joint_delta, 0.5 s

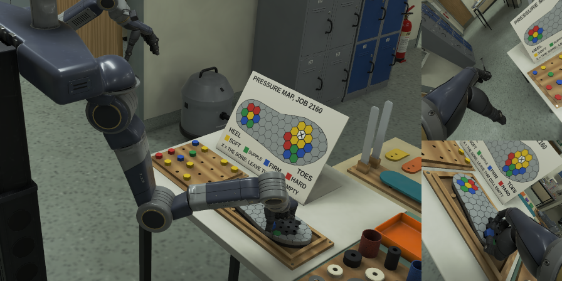R joints 44 25 4 82 36 -93 -68, 450 -428 896, 4 0 -100, 89 44 3, 8, tips 19 30 107, 20 62 109, 6 45 63, -10 43 56, -22 42 51. L joints 58 78 -56 112 63 -100 40, 473 250 1170, 0 0 -100, -100 0 0, 96, tips 15 12 123, 21 -106 124, 4 -106 125, -13 -107 122, -28 -104 102. Torso joints 654. Base. Camera -508 -1211 1846, 58 65 -49, 76 -64 6

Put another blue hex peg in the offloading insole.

R500490501486499521488492t501512493i500486492m500499500r500500500l500500500 L499500500500500500500500 B500500500
